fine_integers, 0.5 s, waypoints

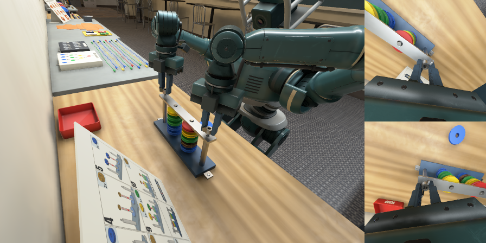R 451 -68 164, 1 0 -100, -42 91 0, 19. L 451 181 164, 0 0 -100, -42 91 0, 18. Base. Camera 717 428 445, -46 -65 -60, -84 54 7
45111,-6757,16399,-6726,30576,-12,1867,45090,18149,16396,6772,-30673,38,1833,0,0,0

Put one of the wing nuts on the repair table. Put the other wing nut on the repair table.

45053,-17362,13569,-5689,30878,-89,17,43786,27743,14403,6066,-30806,-34,123,-19,17,0
